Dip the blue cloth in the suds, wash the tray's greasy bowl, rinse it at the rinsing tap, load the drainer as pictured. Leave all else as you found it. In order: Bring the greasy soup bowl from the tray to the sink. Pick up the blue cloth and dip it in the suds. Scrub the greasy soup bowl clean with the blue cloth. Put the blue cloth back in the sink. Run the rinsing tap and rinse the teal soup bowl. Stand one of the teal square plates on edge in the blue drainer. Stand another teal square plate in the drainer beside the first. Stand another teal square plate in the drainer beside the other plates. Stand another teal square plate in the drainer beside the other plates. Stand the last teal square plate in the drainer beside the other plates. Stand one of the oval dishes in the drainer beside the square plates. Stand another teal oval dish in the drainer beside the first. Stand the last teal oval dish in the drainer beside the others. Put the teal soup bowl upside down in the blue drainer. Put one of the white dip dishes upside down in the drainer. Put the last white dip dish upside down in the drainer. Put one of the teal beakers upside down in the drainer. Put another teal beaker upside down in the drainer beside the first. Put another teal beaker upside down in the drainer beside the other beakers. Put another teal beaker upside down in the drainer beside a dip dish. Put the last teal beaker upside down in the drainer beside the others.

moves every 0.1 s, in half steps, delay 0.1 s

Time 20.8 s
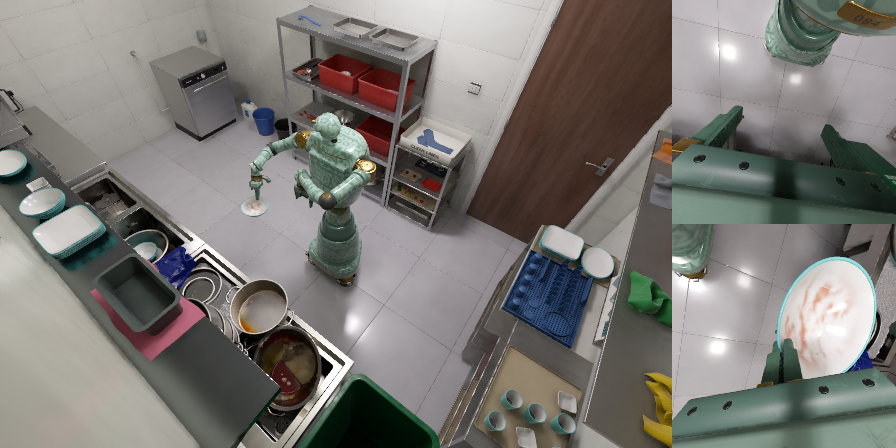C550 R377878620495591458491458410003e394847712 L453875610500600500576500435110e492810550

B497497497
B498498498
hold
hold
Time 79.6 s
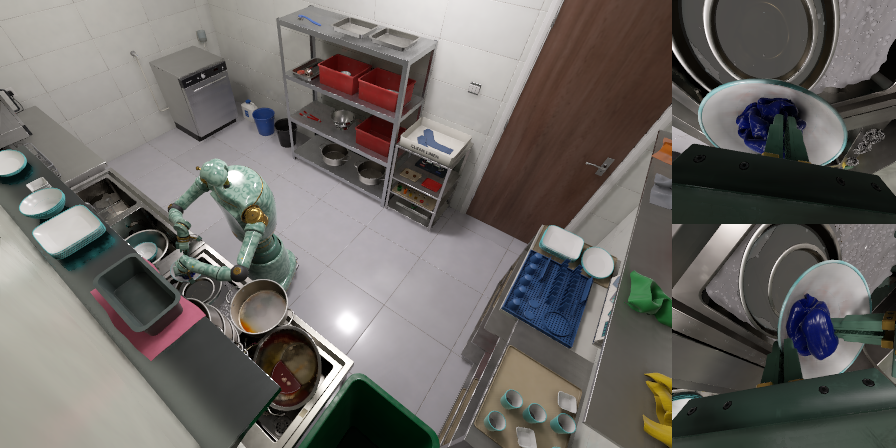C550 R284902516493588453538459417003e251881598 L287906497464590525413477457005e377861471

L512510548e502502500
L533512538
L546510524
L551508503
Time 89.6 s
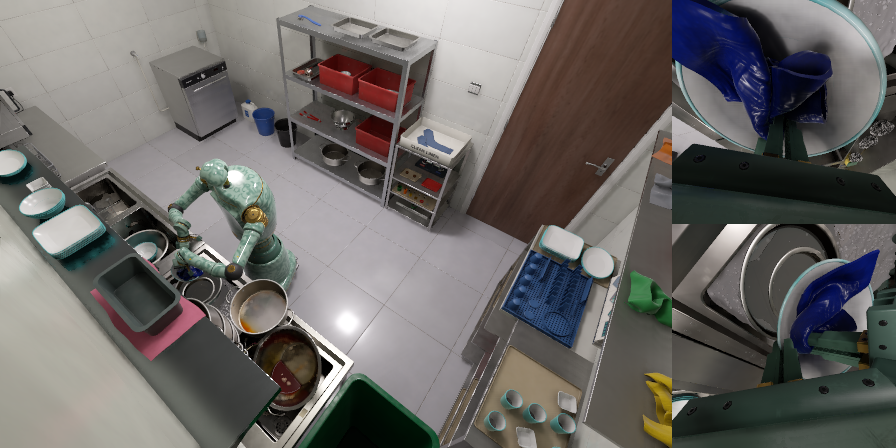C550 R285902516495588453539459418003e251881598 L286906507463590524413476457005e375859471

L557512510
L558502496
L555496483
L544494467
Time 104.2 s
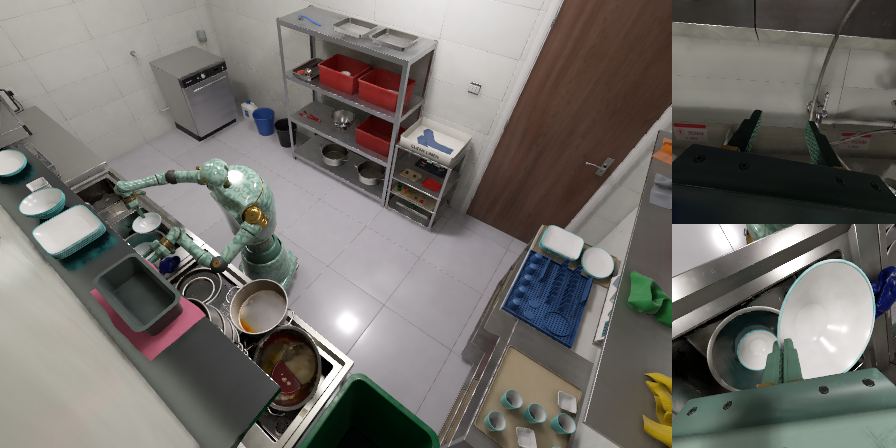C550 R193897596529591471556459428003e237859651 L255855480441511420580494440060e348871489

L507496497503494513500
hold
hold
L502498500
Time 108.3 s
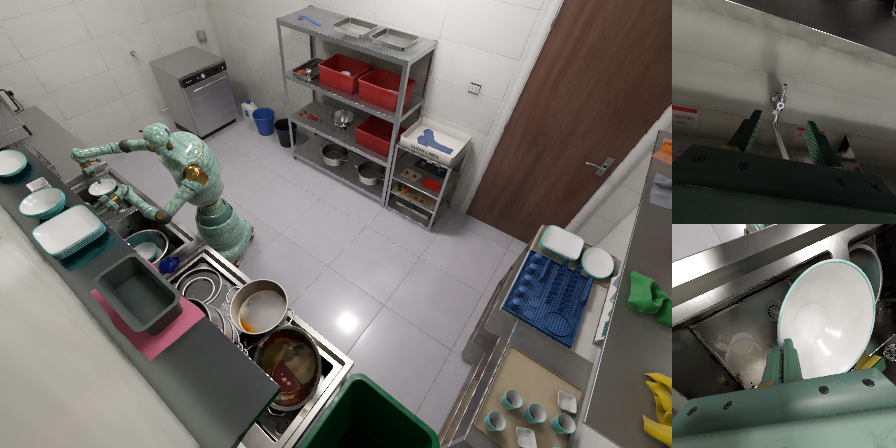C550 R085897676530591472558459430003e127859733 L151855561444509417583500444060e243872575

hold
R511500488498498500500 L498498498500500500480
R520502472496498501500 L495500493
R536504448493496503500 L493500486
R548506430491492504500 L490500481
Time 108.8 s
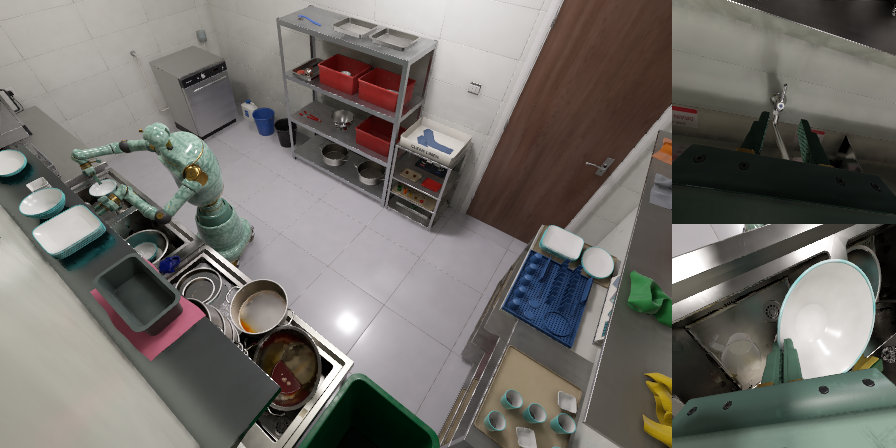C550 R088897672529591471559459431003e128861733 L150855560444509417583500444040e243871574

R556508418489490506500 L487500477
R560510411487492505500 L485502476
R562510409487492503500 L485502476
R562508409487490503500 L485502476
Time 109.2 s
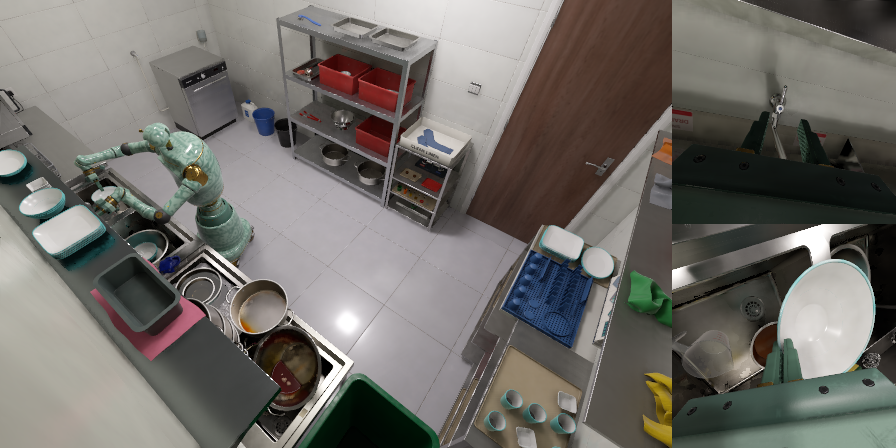C550 R100900654527590466565456438003e128867728 L147856555445509417583500444040e242869573

R562510409489490506500e508536455 L485500476e495480495
R562510409489490506500e509538449 L485500476
R563508407487492505500e512536445 L485502476
R561508409487492505500 L482500478
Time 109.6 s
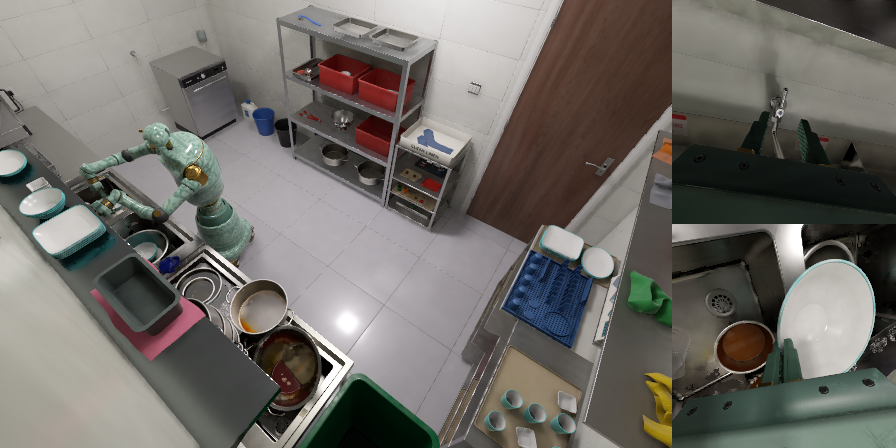C550 R115902632526588460572454447003e130874717 L143856549445509417583500444040e241865573

R562510411487490505500 L484500478
R562510409487490505500 L485502476
R562510409489490506500 L485502476
R562508411489492506500 L485500476
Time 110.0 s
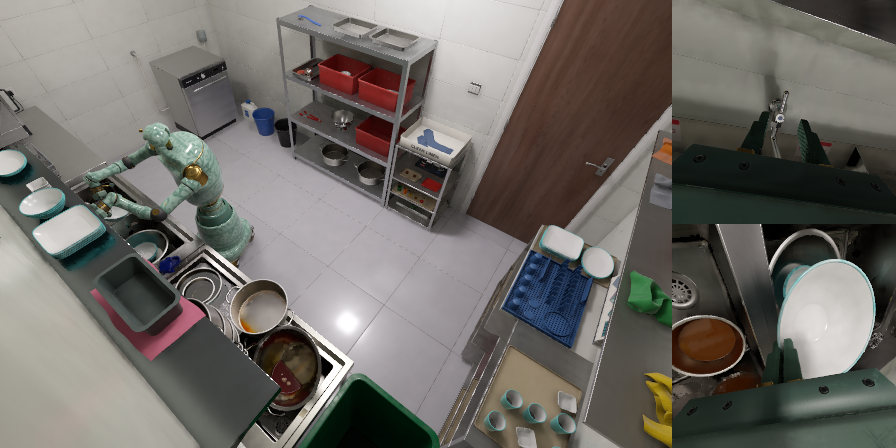C550 R126905615525586455576454455003e134880704 L140857544445509417583500444040e239863573

R562508411487492505500 L485500476
R560508411487490505500e536524430 L484500478
R559508415489490506500 L484502478
R553508423489494506500 L488502481
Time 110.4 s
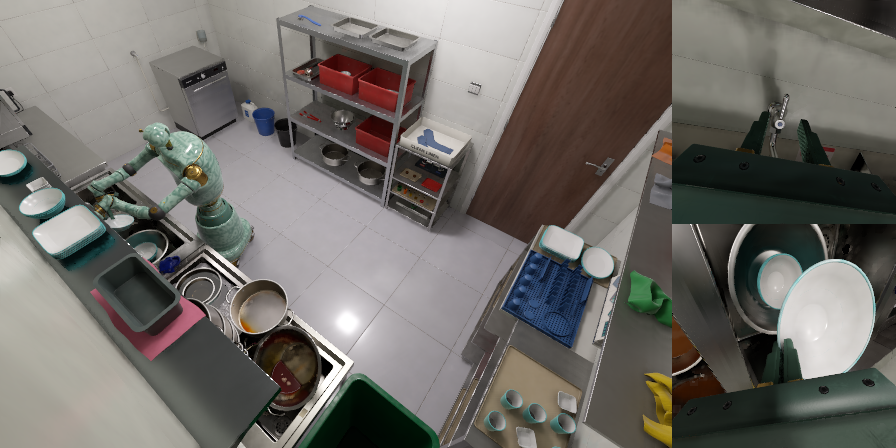C550 R139907596525583450581453464003e141884689 L136857539445509417583500444040e237860574

R541506441491494504500 L491500486
R526504463 L495498493
R512500482496498501500 L498498498500500502500
L500498500
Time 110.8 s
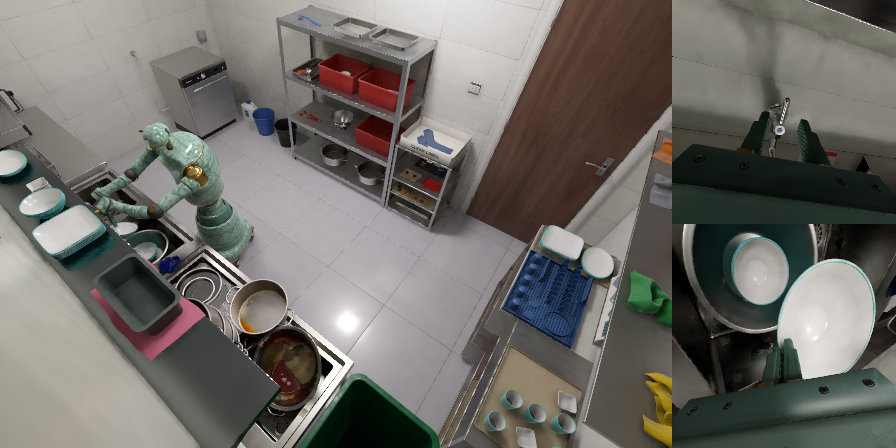C550 R147909584525581447584454469003e145885682 L134858536444509417583500444040e236859575

hold
hold
R502498500
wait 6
L500498502
hold
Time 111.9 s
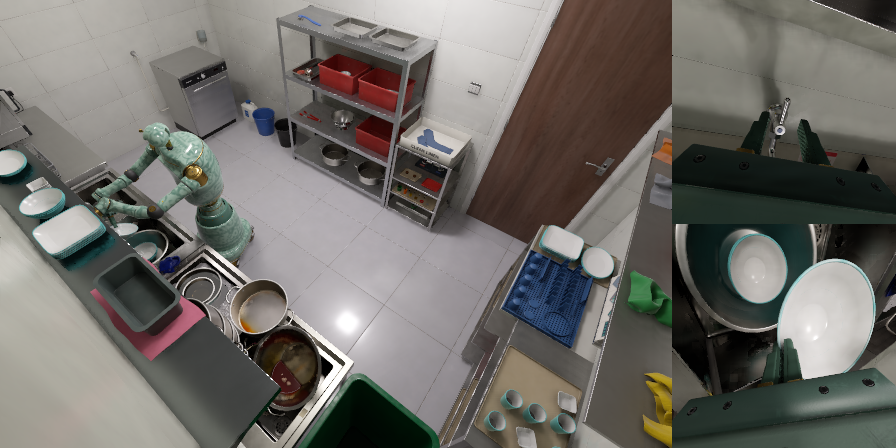C550 R147909584525581446584454470003e145885682 L134858536445509417583500444040e236859575

hold
hold
R503498495496500501500 L497500495500500500496
R503500484489500502500 L491502486e491486502
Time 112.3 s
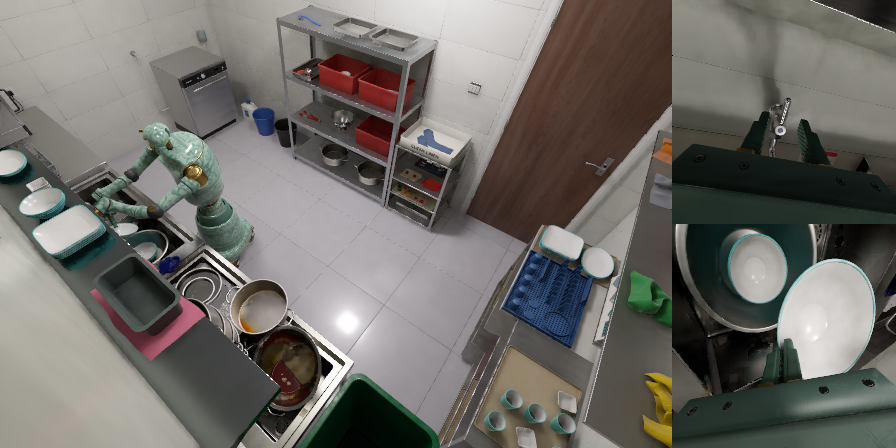C550 R147909583524580445584454471003e145885682 L133858535445509417583500444036e236859575

R506504471480500506500 L483504474
R509506459472500508500 L479506467
R515506450467500511500 L478504469
R513506450465500511500 L481502473
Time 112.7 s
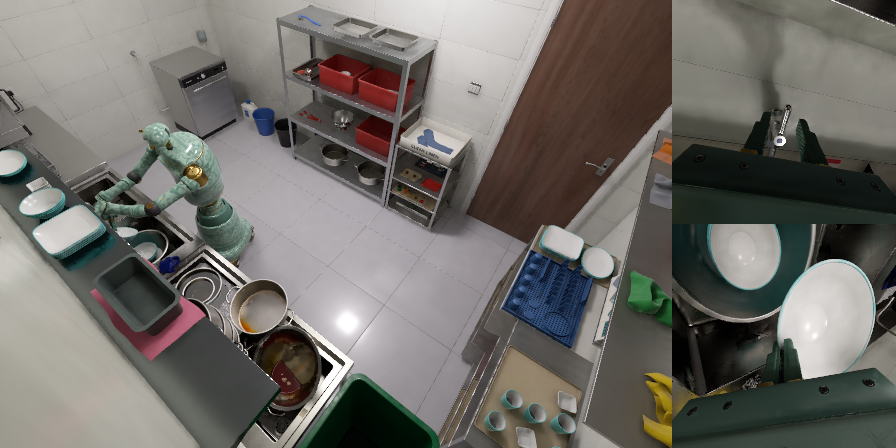C550 R148910575520571432587455478003e150890682 L129859529445509417583500445036e232855578

R512504452465500511500 L486500479
R512504455467500511500 L489500483
R509502467476500509500 L492500490
R507500479483500504500 L497500493
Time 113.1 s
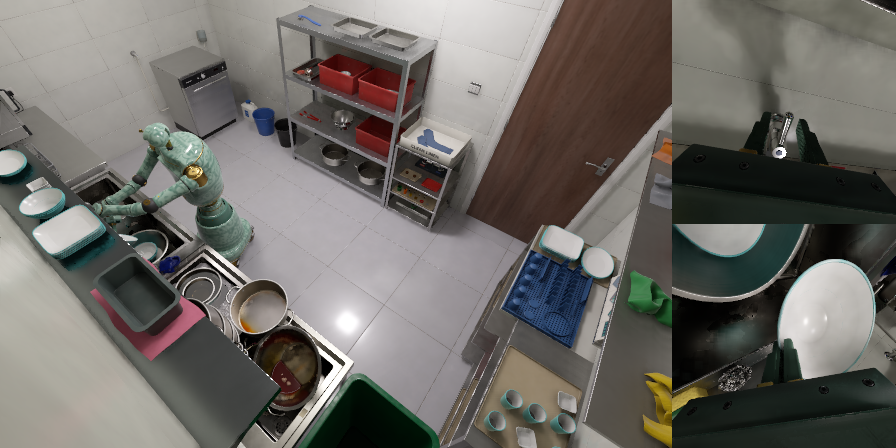C550 R150911565515555418590458489003e156896681 L126860525445509417583500444036e228853582

R504500491
L500498500
hold
L502498502500500500472
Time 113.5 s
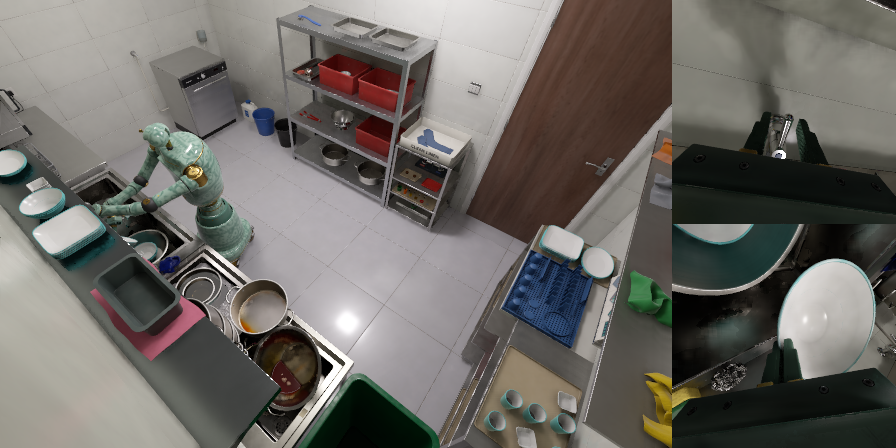C550 R151912565515553416590458490003e157896681 L126860525445509417583500444036e228853582

hold
hold
hold
hold
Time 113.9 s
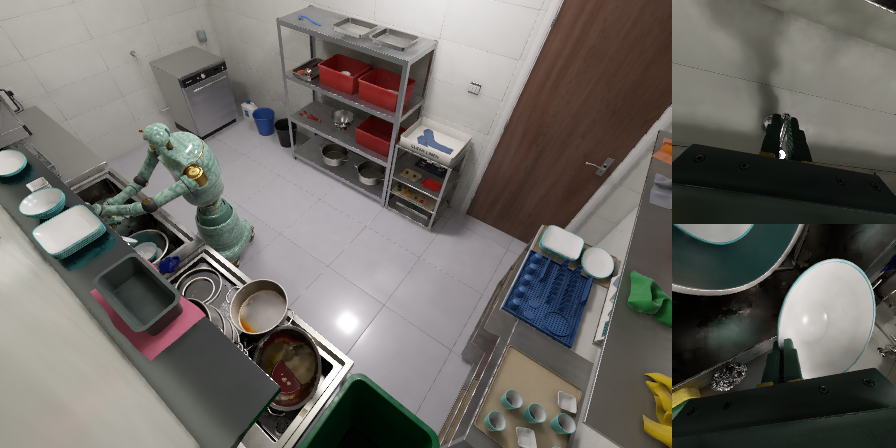C550 R151912565515553416590458490003e157896681 L126860525445509417583501445011e228853582

L500498502498500500497
hold
hold
L497498503503502503500
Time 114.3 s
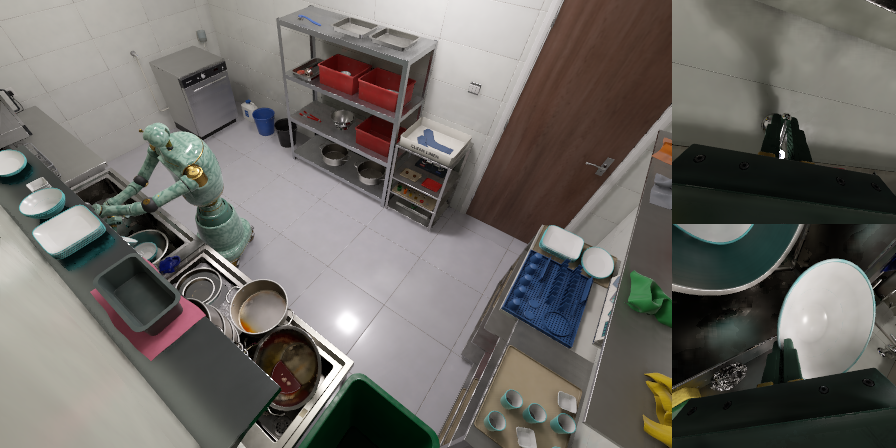C550 R151912565515553416590458490003e157896681 L126860525445508417583501445011e228853582

L495498505509502508500
L492498509513500517500
L490496510517500524500
L487496512521502527500
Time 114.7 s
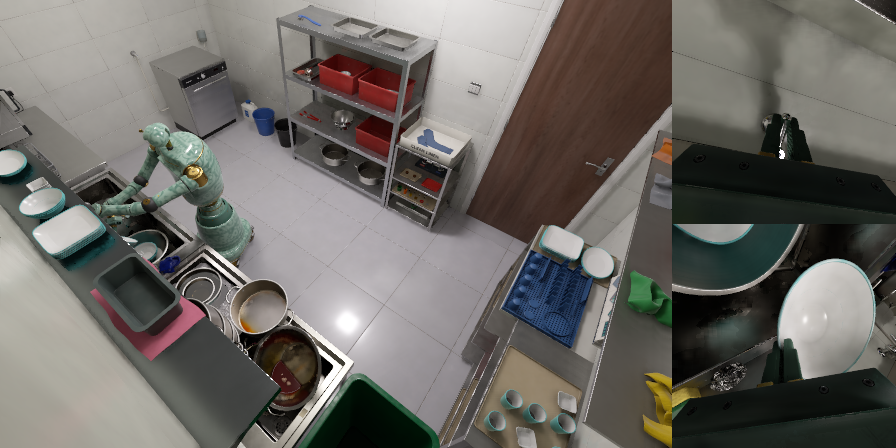C550 R151912565515553416590458490003e157896681 L125859526444510418582519446011e227854583

L487494512523502527500
L487494512524502530500
L487492512524502532500
L487492512524502530500e495494505
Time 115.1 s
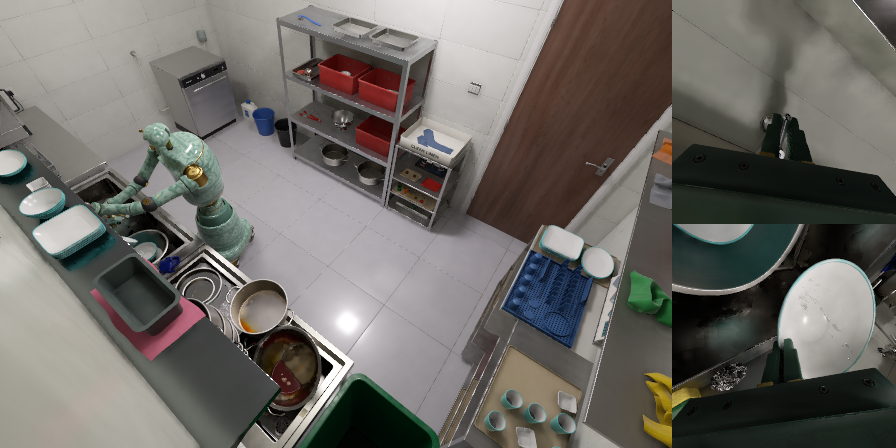C550 R151912565515553416590458490003e157896681 L122859528441512420575545451011e226854585

L487492512524502530500e497492503
L490490510522502529500
L490492510521502527500
L492492509518500522500
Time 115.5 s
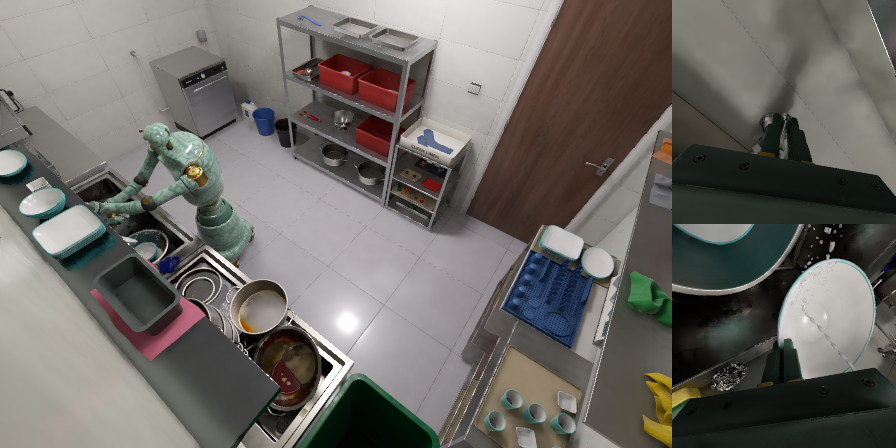C550 R151912565515553416590458490003e157896681 L120857529439512422564566460011e225853585

L494494507511500515500
R500498500 L497498505505502507500
L497498503
hold
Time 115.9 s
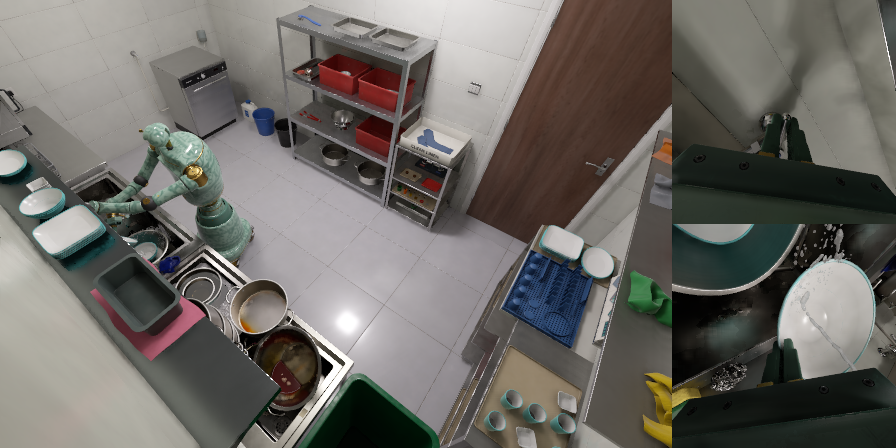C550 R151912564515553416590458490003e157896680 L120857529438512423560570463011e225853586

hold
hold
R498498498
R495498495
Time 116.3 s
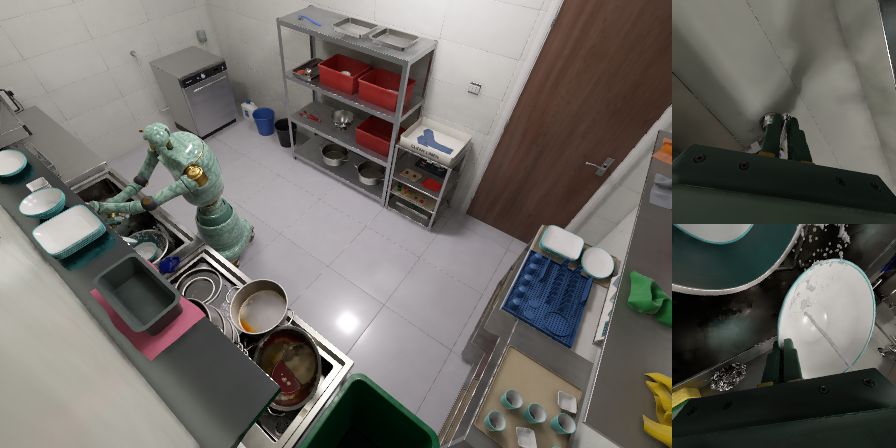C550 R151912564515553416590458490003e157896680 L120857529438512423560570463011e225853586

R491498494
R486498497
R485498505
R486498515
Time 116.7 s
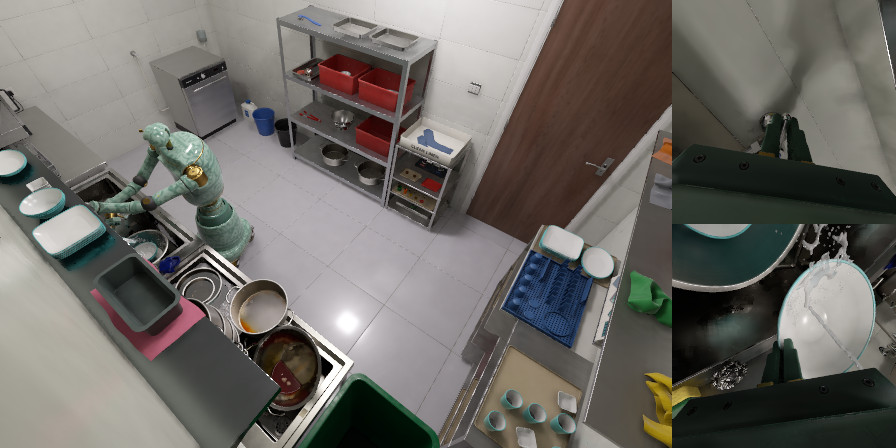C550 R148912564515553416590458490003e156895679 L120857529438512423560570463011e225853586

R491498523
R497498522
R509498516
R516496510
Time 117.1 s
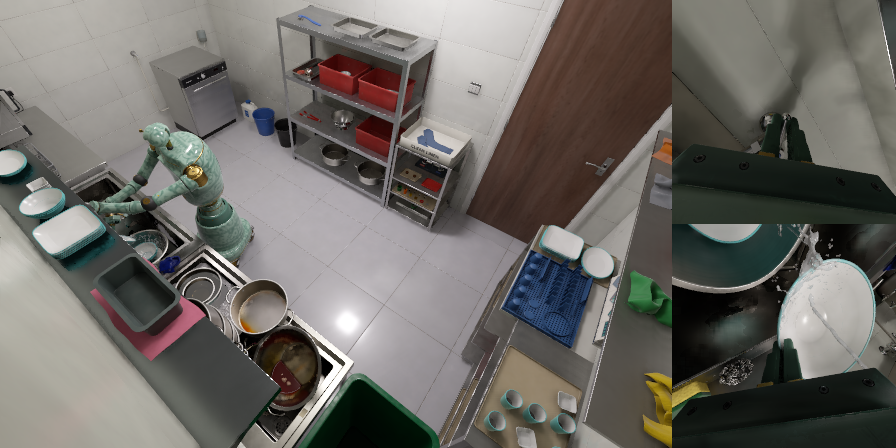C550 R148911568515553416590458490003e155896683 L120857529438512423560570463011e225853586

R522498503
R524498495
R525498489
R522498484
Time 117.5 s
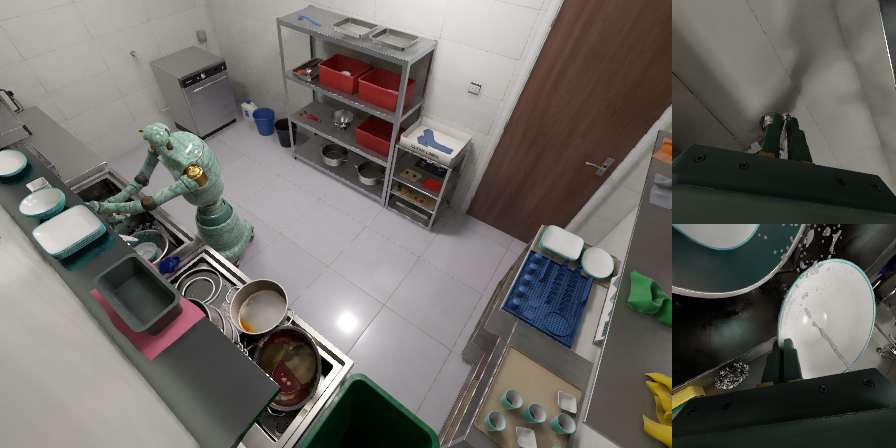C550 R152911567515553416590458490003e157898683 L120857529438512423560570463011e225853586

R516498481
R512498480
R504498480
R496496483
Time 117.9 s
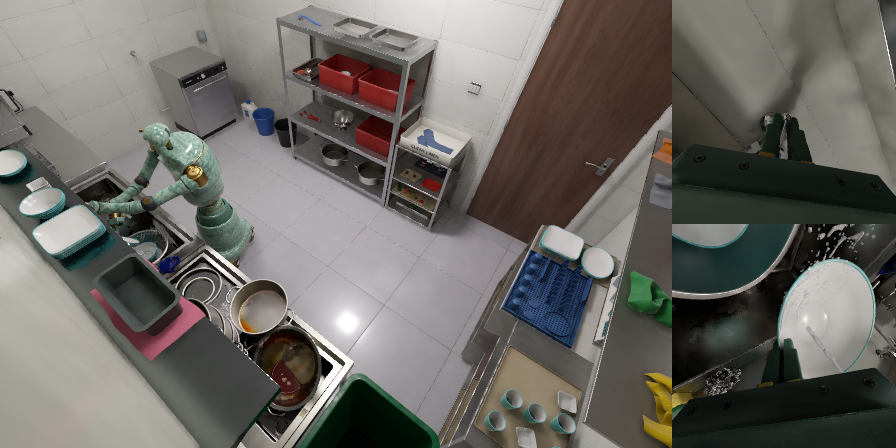C550 R155912562515553416590458490003e159897679 L120857529438512423560570463011e225853586

R484498490
R478498499
R476498507
R477496511
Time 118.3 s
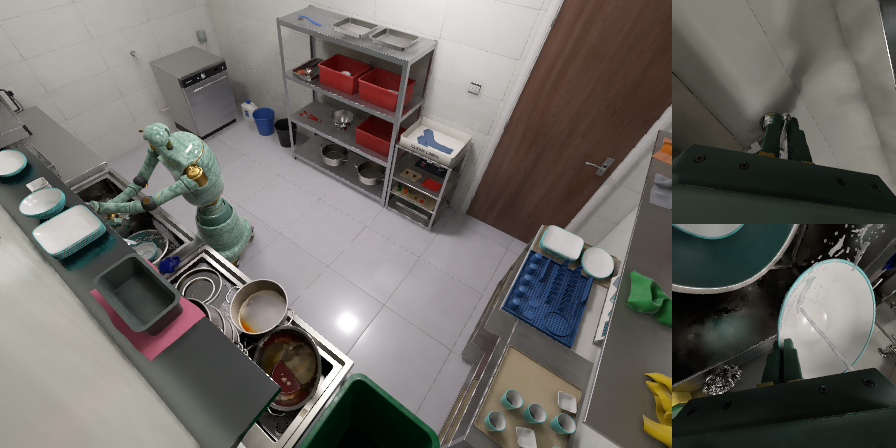C550 R151912561515553416590458490003e158895677 L120857529438512423560570463011e225853586

R480498516
R483498521
R489498522
R493498523
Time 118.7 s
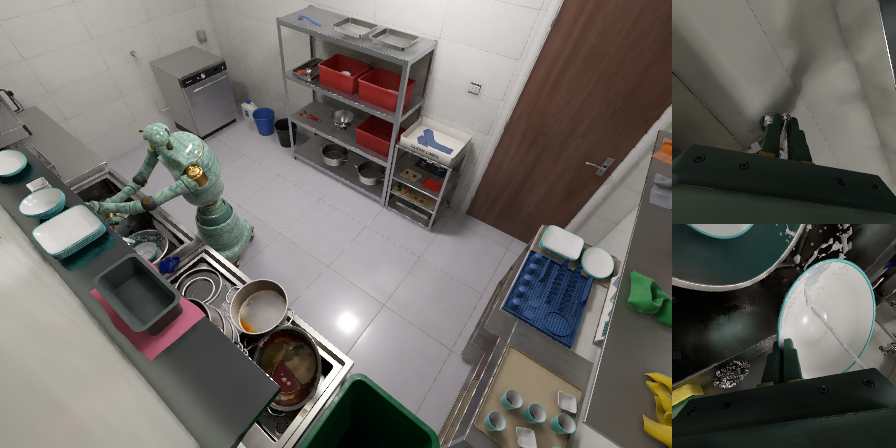C550 R147911565515553416590458490003e155895681 L120857529438512423560570463011e225853586

R504498519
R511500515
R519498506
R523498497
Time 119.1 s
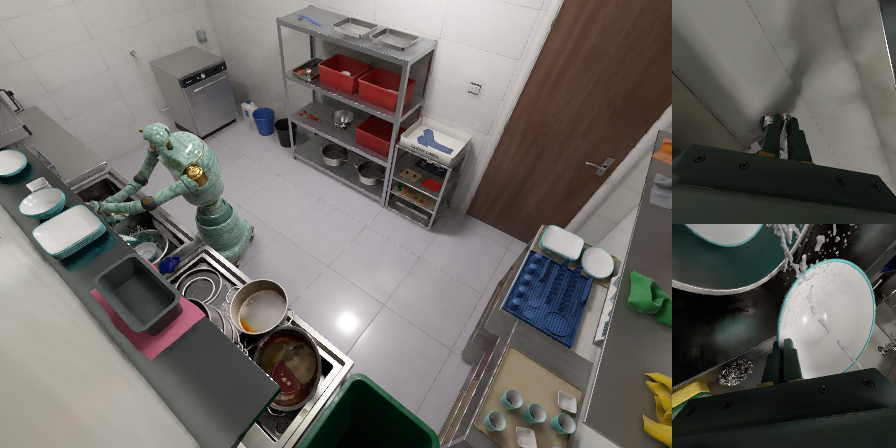C550 R149911568515553416590458490003e156897684 L120857529438512423560570463011e225853586

R524498491
R523498487
R520498484
R516498481
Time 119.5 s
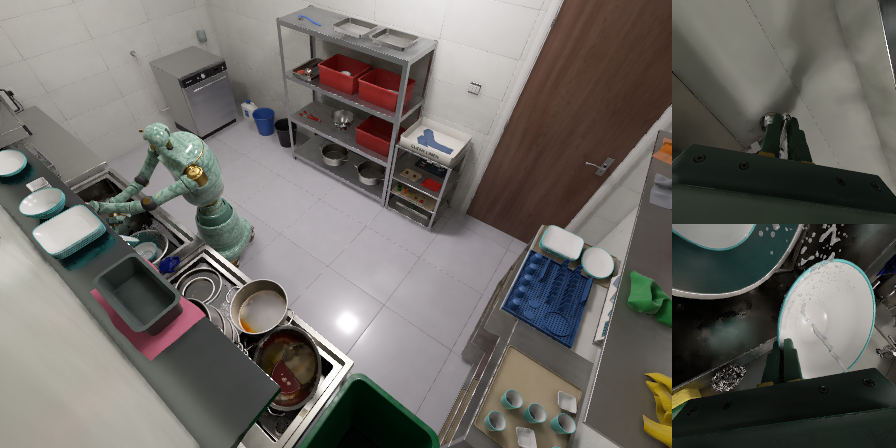C550 R154912565515553416590458490003e158897681 L120857529438512423560570463011e225853586

R506498481
R500498480
R489498485
R481496494
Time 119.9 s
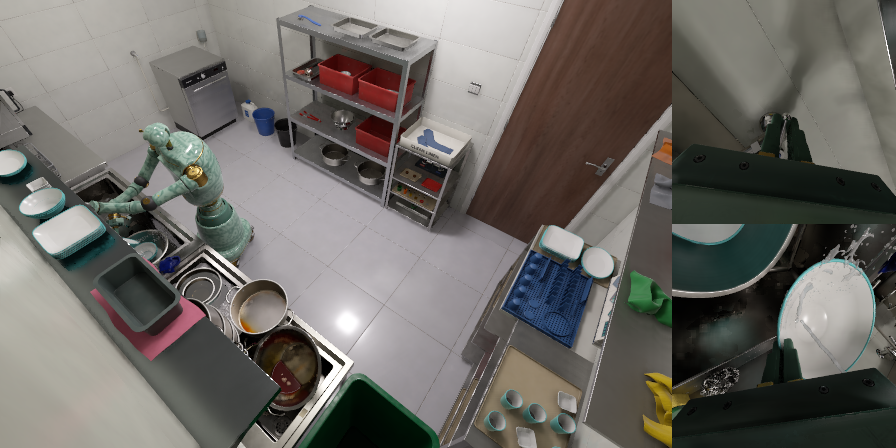C550 R154912561515553416590458490003e159896677 L120857529438512423560570463011e225853586

R479496504
R478498508
R484498507
R489498506
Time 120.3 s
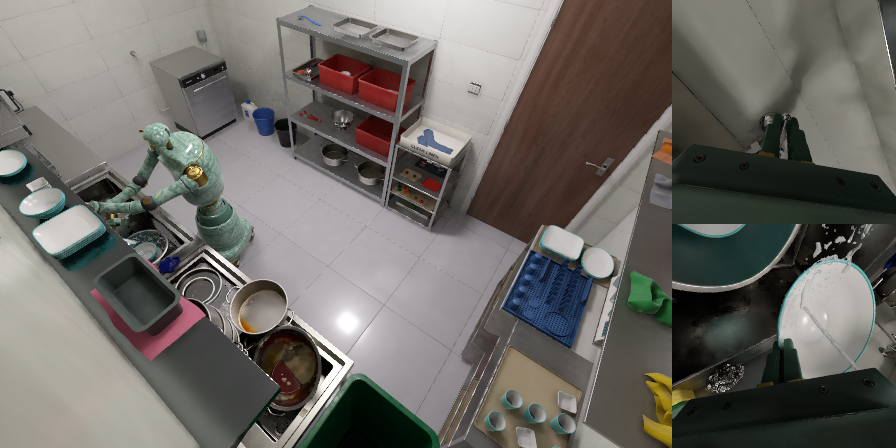C550 R150912562515553416590458490003e157894678 L120857529438512423560570463011e225853586

hold
hold
hold
hold
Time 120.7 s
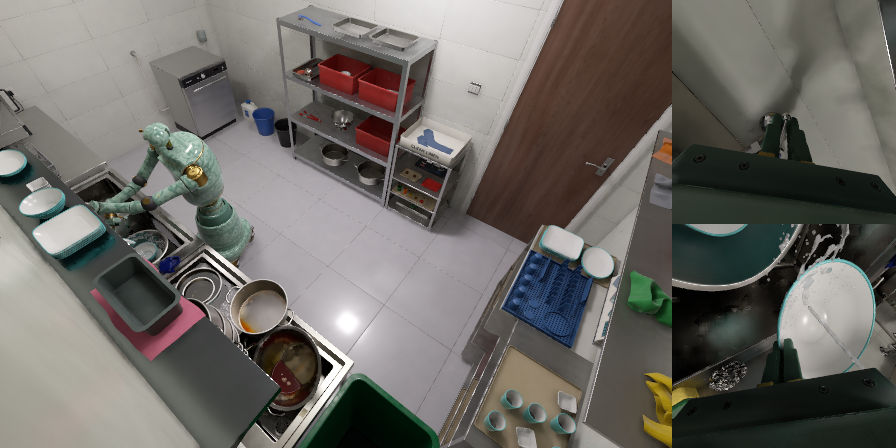C550 R149912562515553416590458490003e157894678 L120857529438512423560570463011e225853586

R502498502496500501500 L500500502497500495500
R502498502491500502500 L502502500494500490500
R502496500487500503500 L502504498489500485500
R502496500485500505500 L505506497482500478500
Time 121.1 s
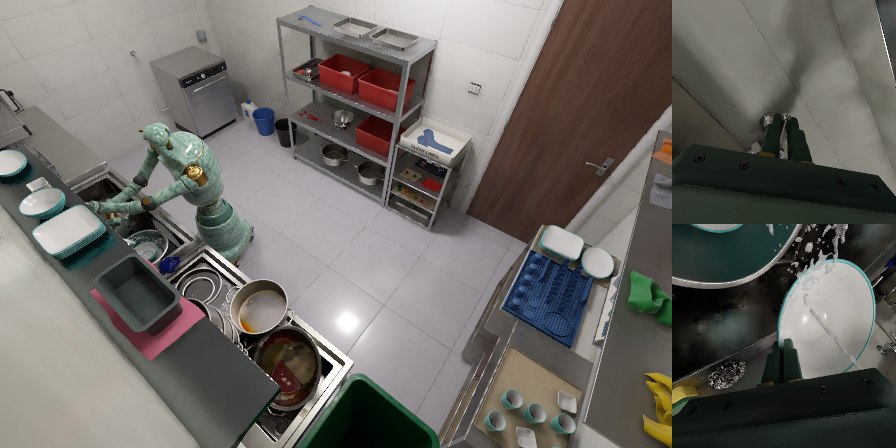C550 R149911562514548413591460492003e157896680 L121857529439512422566563459011e225853586

R502498500481500504500 L507506497479500473500
R502498502478500506500 L507506495477500473500
R503496503478500506500 L507504495477502473500
R502494502478500506500 L509504496478500471500
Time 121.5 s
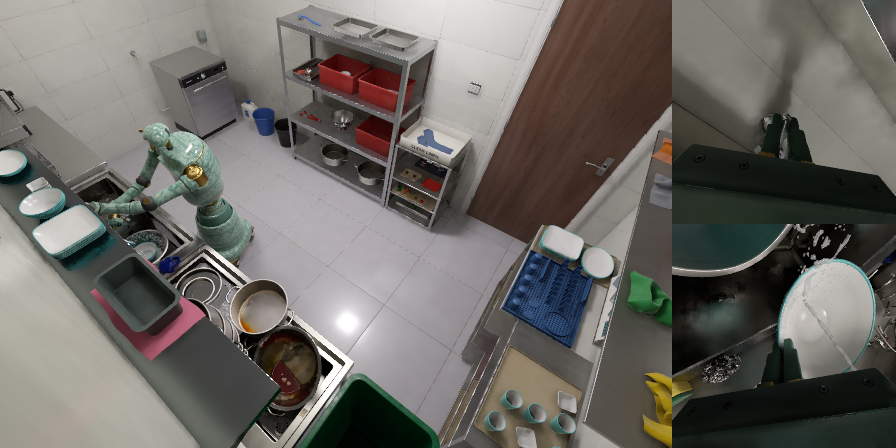C550 R150911562512536408593463497003e160900683 L122859528441511420575545451011e226854585

R502496500478500506500 L510504494478500471500
R503496503478500508500 L510502494476500470500
R503496503480500508500 L510500494476500470500e504492493
R503498503483500504500 L510500494477500473500
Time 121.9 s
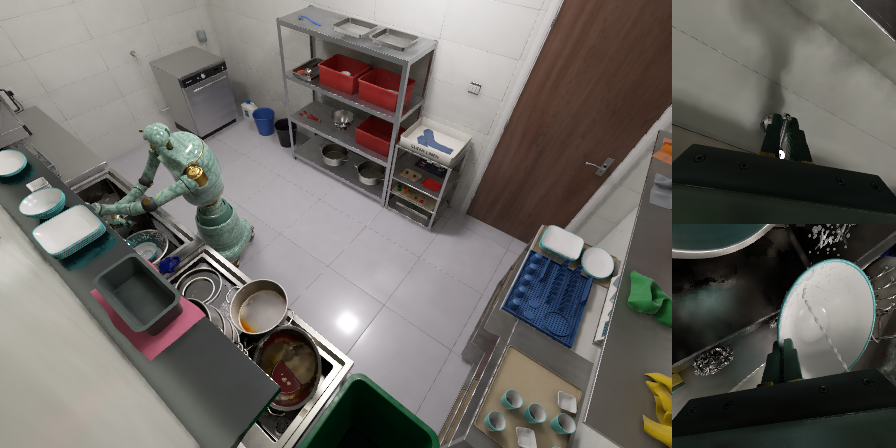C550 R150911562510523403595468503003e162903686 L124859526443510418582520446011e227853583

R502496502487500503500 L507498495479500473500
R502496502491502502500 L507498495479500475500
L505498497484500480500
R502498500498500500500 L502498498488502487525
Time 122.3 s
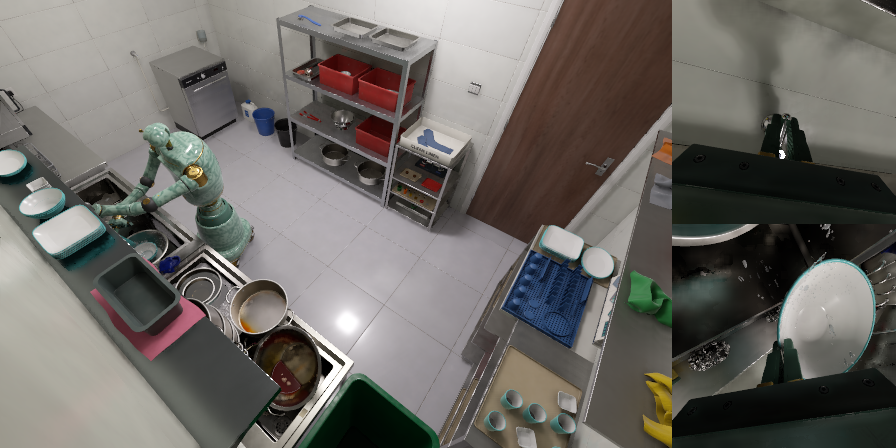C550 R150910562509517402595470504003e163904687 L126860525445508417583498445013e228853582

L502498500493502492500
hold
hold
R501498504
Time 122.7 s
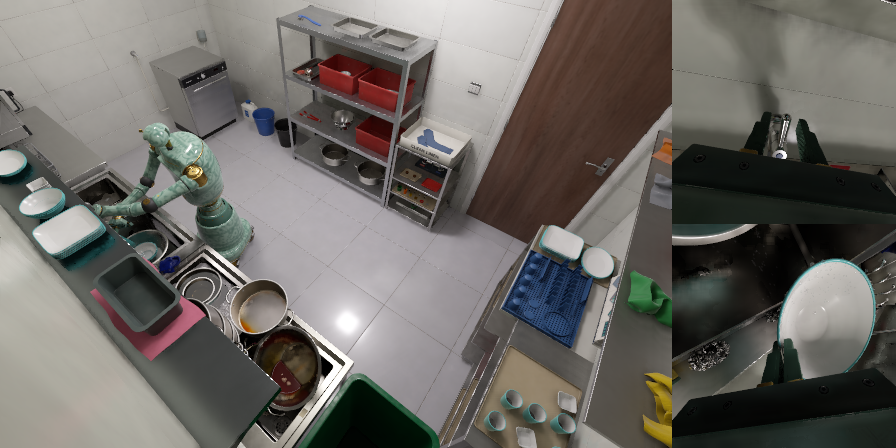C550 R150910562509517402595470504003e163904687 L126860525445508417583495444036e228853581

R502496511504500499500 L503498507
R502494519511498496500 L508496512
R503490533518498492500 L514496519
R502490547527500489500 L519496527
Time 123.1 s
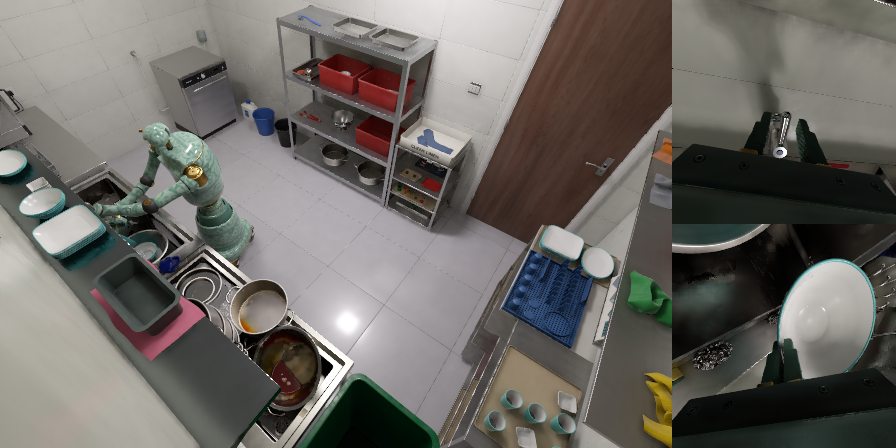C550 R150910566511524404594467502003e161904690 L128859527444508417583495444036e230854579

R500490555533502489500 L521496533
R501488560535502487500 L523494534e521510480
R503486562536500485500 L523496534
R503486562536500485500 L523496534
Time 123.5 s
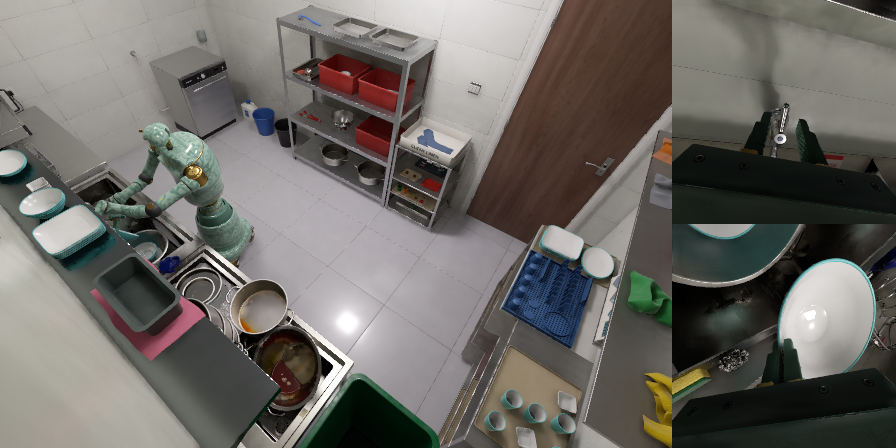C550 R151908579513547413591460492003e155902696 L132859534444508417583495444036e235857575

R503486562538500486500 L523496534500498500500
R503486562537498488500 L523494534
R505486564537498488500 L523494534
R505486562536500485500 L521496533
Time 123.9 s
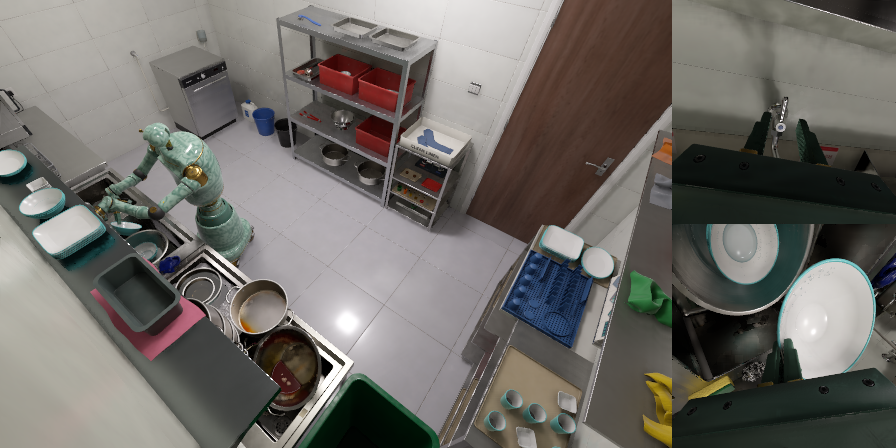C550 R151906592518568428587456480003e146895699 L137858541445508417583495444036e238861574

R505484562536500485500 L521496535e509512496
R505482564538498486500 L523496534
R505484562536498485500 L522496531
R504486556532500486500 L520496529
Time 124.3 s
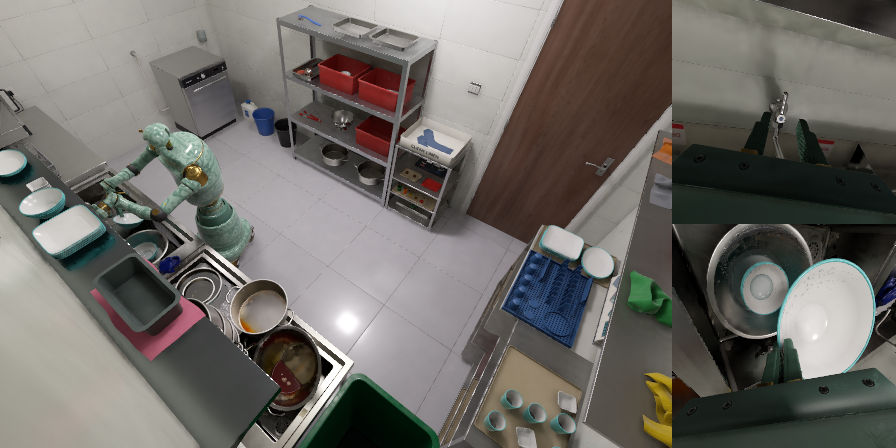C550 R152903605525582449583454468003e137885701 L142857548445508417583495444036e241865573

R503488544524500491500 L515496524
R503490531518498494500 L511498517
R503494515
hold
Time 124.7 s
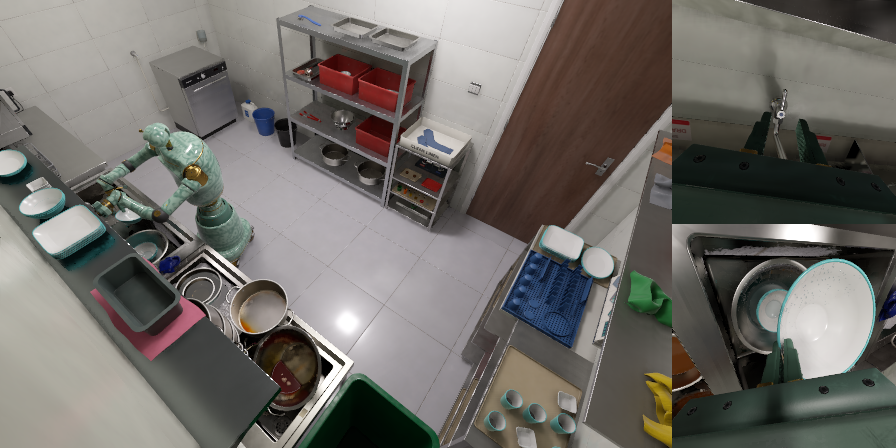C550 R152901612529587460581455462003e134879702 L144857551445508417583495445036e241867573

hold
hold
hold
hold
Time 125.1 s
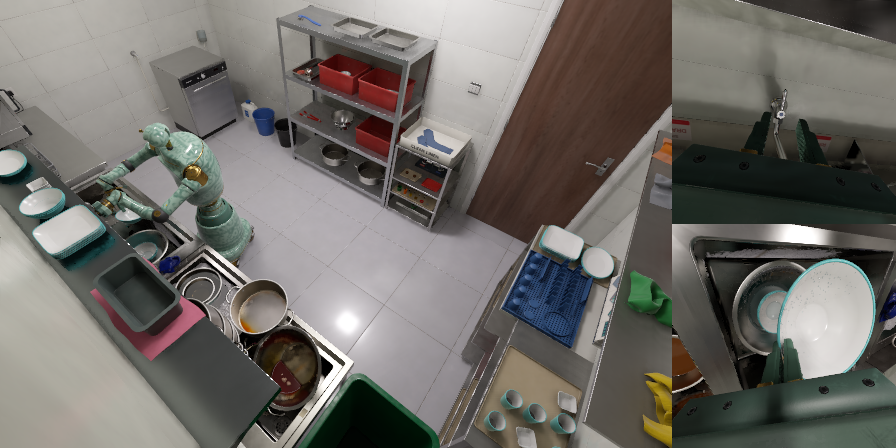C550 R152901612530587460581455462003e134879702 L144857551445508417583495445036e241867573

hold
hold
hold
hold
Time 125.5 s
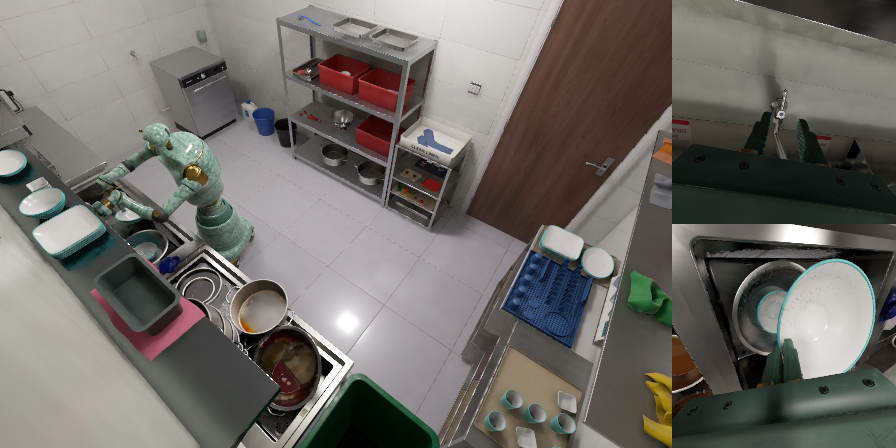C550 R152901612530587460581455462003e134879702 L144857551445508417583495445036e241867573

hold
hold
hold
hold
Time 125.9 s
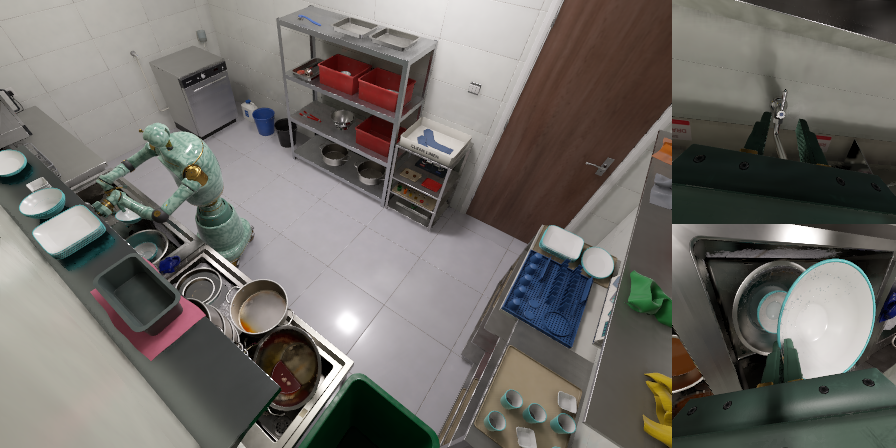C550 R152901612530587460581455462003e134879702 L144857551445508417583495445036e241867573

hold
hold
hold
hold
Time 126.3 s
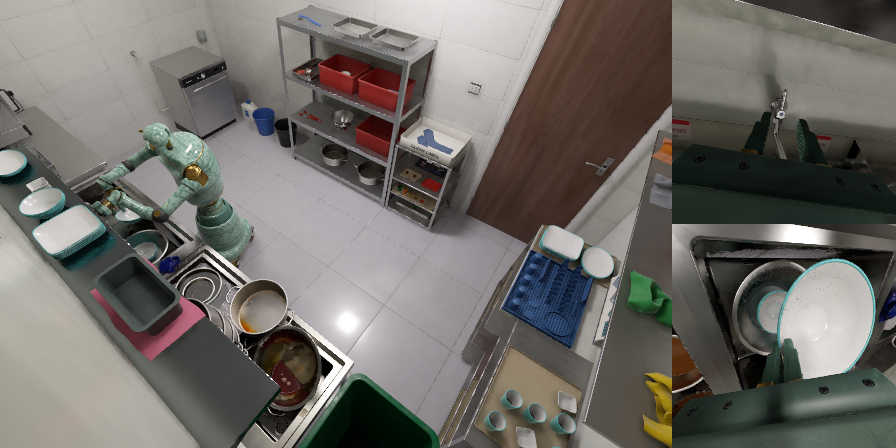C550 R152901612530587460581455462003e134879702 L144857551445508417583495445036e241867573

hold
hold
hold
hold
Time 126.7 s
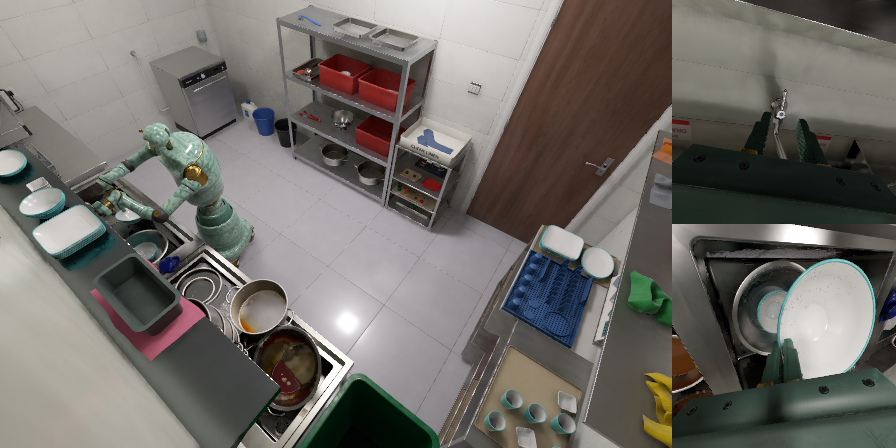C550 R152901612530587460581455462003e134879702 L144857551445508417583495445036e241867573

hold
hold
L502498502e499524514
Le497552532
